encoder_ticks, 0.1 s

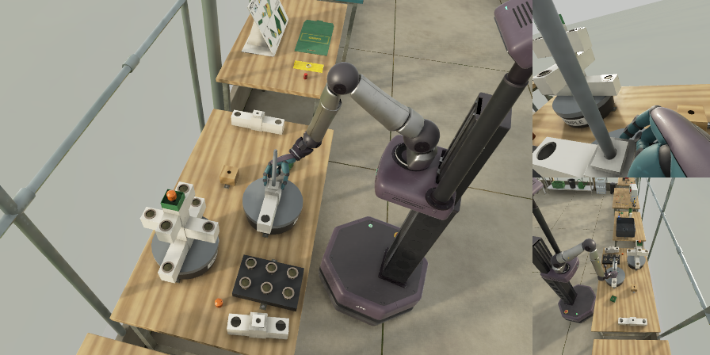R joints -12 59 -10 110 -57 -59 79, 512 203 182, -14 74 -65, 98 18 0, 35, tips 15 12 124, 14 79 125, 6 45 62, -10 43 56, -22 42 51. Torso joints 708. Base. Camera 183 1060 1359, 24 -58 -78, -91 -41 2
1912,2715,1931,3302,1400,1379,2949,35,15,12,124,14,79,125,6,45,62,-10,43,56,-22,42,51,708,0,0,2048

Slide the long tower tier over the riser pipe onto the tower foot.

1909,2733,1928,3295,1409,1372,2941,20,17,31,122,16,62,122,6,45,62,-10,43,55,-21,42,51,708,0,0,2048
